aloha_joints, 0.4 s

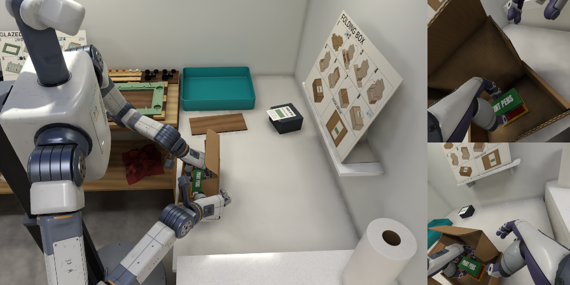R joints -3 47 -27 129 39 -38 71, 423 -92 977, 3 82 -57, 99 -8 -7, 67, tips 15 6 125, 24 88 125, 7 88 126, -10 40 66, -22 39 59. L joints 8 25 -49 123 -2 -82 45, 403 68 870, -1 0 -100, -98 18 1, 35, tips 15 -21 124, 24 -71 125, 7 -72 126, -10 -42 56, -22 -42 51. Torso joints 795. Base. Camera 328 -779 1854, 11 72 -68, 99 -15 1
[0.147, 0.445, -0.847, 2.147, -0.031, -1.427, 0.782, 0.37, 0.015, -0.021, 0.124, 0.024, -0.071, 0.125, 0.007, -0.072, 0.126, -0.010, -0.042, 0.056, -0.022, -0.042, 0.051, -0.047, 0.816, -0.469, 2.247, 0.673, -0.663, 1.246, 0.70, 0.015, 0.006, 0.125, 0.024, 0.088, 0.125, 0.007, 0.088, 0.126, -0.010, 0.040, 0.066, -0.022, 0.039, 0.059, 0.795, 0.000, 0.000, 0.000]

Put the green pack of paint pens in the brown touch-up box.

[0.123, 0.454, -0.854, 2.111, -0.052, -1.359, 0.792, 0.21, 0.015, -0.032, 0.122, 0.024, -0.065, 0.124, 0.006, -0.066, 0.124, -0.010, -0.042, 0.056, -0.022, -0.042, 0.051, -0.048, 0.815, -0.468, 2.248, 0.670, -0.664, 1.246, 0.70, 0.015, 0.006, 0.125, 0.024, 0.088, 0.125, 0.007, 0.088, 0.126, -0.010, 0.041, 0.065, -0.021, 0.039, 0.059, 0.795, 0.000, 0.000, 0.000]
